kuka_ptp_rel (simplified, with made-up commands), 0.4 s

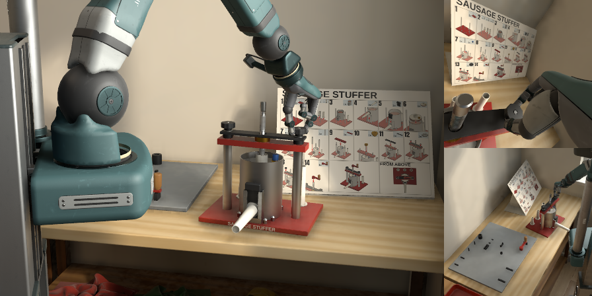R joints -29 19 119 4 13, 513 279 1080, -4 13 -99, 95 33 0, 14, tips 14 27 124, 15 66 125, 6 44 63. Torso joints 730. Base. Camera 63 -1047 1391, 19 95 -25, 98 -20 1

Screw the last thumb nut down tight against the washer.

PTP_REL {A1 0.91, A2 -0.82, A3 4.35, A4 -6.94, A5 17.22}
GRIP(0.0)
